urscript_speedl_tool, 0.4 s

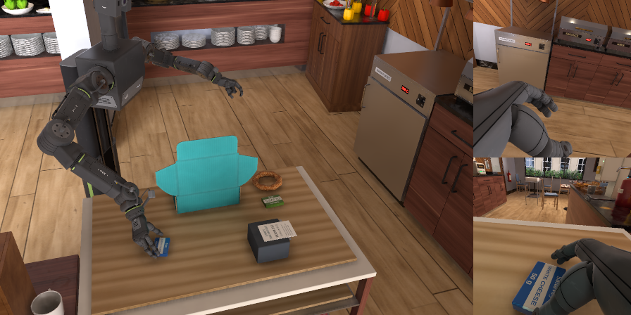R -245 1039 1005, 60 80 -4, -1 -5 -100, 81, tips 13 -10 103, 20 89 104, 5 90 106, -8 34 55, -18 33 50. L 17 913 1908, 44 64 -63, -80 -4 -60, 44, tips 13 -11 105, 20 -67 106, 5 -67 105, -8 -34 56, -18 -33 50. Base. Camera 1073, 1 56 83, 100 -2 0

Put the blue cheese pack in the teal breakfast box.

speedl(in_tool([-0.001, -0.001, 0.003, 0.00, 0.00, 0.00]), a=5) # right
rq_move(0) # right
set_thumb([0.000, 0.000, 0.000]) # right
set_index([0.000, 0.000, 0.000]) # right
set_middle([0.000, 0.000, 0.000]) # right
set_ring([0.000, 0.000, 0.000]) # right
set_little([0.000, 0.000, 0.000]) # right
speedl(in_tool([0.000, 0.000, 0.000, 0.00, 0.00, 0.00]), a=5) # left
rq_move(115) # left
set_thumb([0.000, 0.000, 0.000]) # left
set_index([0.000, 0.000, 0.000]) # left
set_middle([0.000, 0.000, 0.000]) # left
set_ring([0.000, 0.000, 0.000]) # left
set_little([0.000, 0.000, 0.000]) # left
set_base([0.000, 0.000, 0.000])
